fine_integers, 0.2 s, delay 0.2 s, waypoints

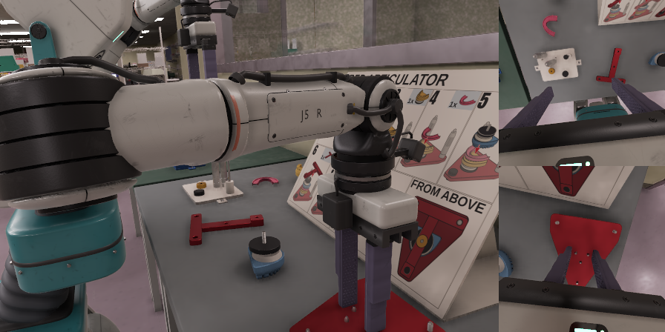R 399 -472 932, 0 0 -100, -3 -100 0, 45. L 367 67 1173, 0 0 -100, 0 -100 0, 128. Base. Camera 127 -811 1238, 35 90 -25, 92 -38 -7
39852,-47179,93217,31412,-416,17,4456,36662,6708,117346,31410,0,6,12800,0,0,0

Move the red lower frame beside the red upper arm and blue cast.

39836,-47148,93186,31415,-524,-15,2066,36670,6691,117350,31412,2,2,12800,0,-1,0
